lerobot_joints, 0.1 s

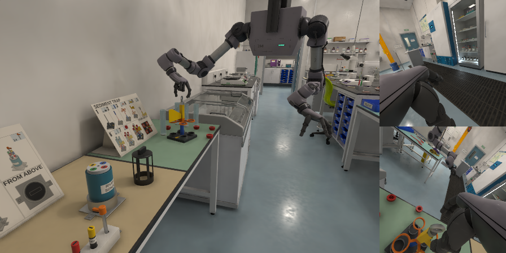R joints 20 40 92 81 -111 -82, 440 -404 1075, 0 0 -100, -15 99 0, 64, tips 15 10 125, 24 88 126, 5 88 125, -11 40 66, -27 38 59. L joints -29 4 122 134 67 -82, 325 316 931, 44 12 -89, -16 -96 -21, 96, tips 15 12 123, 26 -105 124, 5 -106 125, -16 -106 122, -40 -102 103. Torso joints 629. Base. Camera 1521 394 1284, -79 -54 -29, -57 82 0
{"right_j1.pos": 20.0, "right_j2.pos": 40.3, "right_j3.pos": 92.1, "right_j4.pos": 80.7, "right_j5.pos": -111.3, "right_j6.pos": -82.2, "right_grip.pos": 66, "right_thumb_x.pos": 14.8, "right_thumb_y.pos": 9.6, "right_thumb_z.pos": 124.9, "right_index_x.pos": 24.3, "right_index_y.pos": 88.5, "right_index_z.pos": 125.6, "right_middle_x.pos": 5.0, "right_middle_y.pos": 88.3, "right_middle_z.pos": 125.4, "right_ring_x.pos": -11.3, "right_ring_y.pos": 40.1, "right_ring_z.pos": 65.6, "right_little_x.pos": -27.1, "right_little_y.pos": 37.8, "right_little_z.pos": 59.2, "left_j1.pos": -29.3, "left_j2.pos": 3.5, "left_j3.pos": 122.4, "left_j4.pos": 134.1, "left_j5.pos": 66.7, "left_j6.pos": -82.4, "left_grip.pos": 100, "left_thumb_x.pos": 15.0, "left_thumb_y.pos": 12.0, "left_thumb_z.pos": 123.1, "left_index_x.pos": 25.9, "left_index_y.pos": -105.4, "left_index_z.pos": 124.4, "left_middle_x.pos": 5.0, "left_middle_y.pos": -106.2, "left_middle_z.pos": 125.3, "left_ring_x.pos": -16.1, "left_ring_y.pos": -106.4, "left_ring_z.pos": 121.7, "left_little_x.pos": -39.7, "left_little_y.pos": -102.0, "left_little_z.pos": 103.2, "t1.pos": 628.9, "forward.pos": 0.0, "left.pos": 0.0, "turn_left.pos": 0.0}

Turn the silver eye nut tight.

{"right_j1.pos": 20.5, "right_j2.pos": 39.5, "right_j3.pos": 91.3, "right_j4.pos": 79.8, "right_j5.pos": -112.4, "right_j6.pos": -83.9, "right_grip.pos": 47, "right_thumb_x.pos": 14.8, "right_thumb_y.pos": 19.6, "right_thumb_z.pos": 124.9, "right_index_x.pos": 23.3, "right_index_y.pos": 77.5, "right_index_z.pos": 125.6, "right_middle_x.pos": 5.0, "right_middle_y.pos": 77.3, "right_middle_z.pos": 125.4, "right_ring_x.pos": -11.5, "right_ring_y.pos": 40.2, "right_ring_z.pos": 65.4, "right_little_x.pos": -27.1, "right_little_y.pos": 37.8, "right_little_z.pos": 59.1, "left_j1.pos": -29.3, "left_j2.pos": 3.6, "left_j3.pos": 122.4, "left_j4.pos": 134.2, "left_j5.pos": 66.7, "left_j6.pos": -82.4, "left_grip.pos": 100, "left_thumb_x.pos": 15.0, "left_thumb_y.pos": 11.9, "left_thumb_z.pos": 123.1, "left_index_x.pos": 25.9, "left_index_y.pos": -105.4, "left_index_z.pos": 124.4, "left_middle_x.pos": 5.0, "left_middle_y.pos": -106.2, "left_middle_z.pos": 125.3, "left_ring_x.pos": -16.1, "left_ring_y.pos": -106.4, "left_ring_z.pos": 121.6, "left_little_x.pos": -39.7, "left_little_y.pos": -102.0, "left_little_z.pos": 103.2, "t1.pos": 628.9, "forward.pos": 0.2, "left.pos": 0.1, "turn_left.pos": 0.0}
